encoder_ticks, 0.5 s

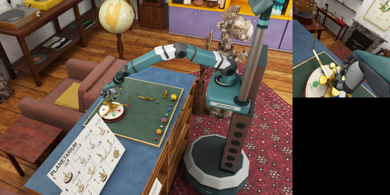R joints -25 58 57 26 20, 747 346 145, -4 20 -98, 99 16 0, 10, tips 18 29 107, 18 63 109, 6 45 63. Torso joints 668. Base. Camera 32 1404 1241, 29 -69 -66, -93 -36 -4
1765,2709,2699,2346,2270,10,18,29,107,18,63,109,6,45,63,668,0,0,2048

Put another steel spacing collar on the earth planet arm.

1765,2720,2700,2332,2270,0,18,31,106,18,58,106,6,45,63,668,0,0,2048
